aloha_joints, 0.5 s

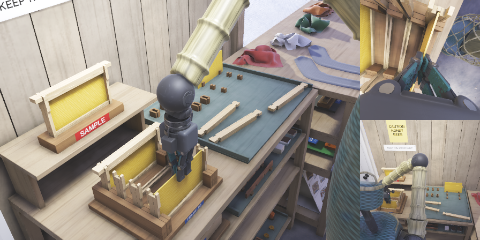R joints 136 2 54 115 -49 -50 -9, 532 158 993, 0 0 -100, -100 0 0, 2. Torso joints 611. Base. Camera 83 707 1614, 53 -65 -55, -80 -60 -5
[2.373, 0.038, 0.942, 2.000, -0.863, -0.868, -0.154, 0.02, 0.611, 0.000, 0.000, 0.000]

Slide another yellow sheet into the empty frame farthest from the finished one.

[2.370, 0.031, 0.934, 2.002, -0.870, -0.856, -0.149, 0.00, 0.611, 0.000, 0.000, 0.000]
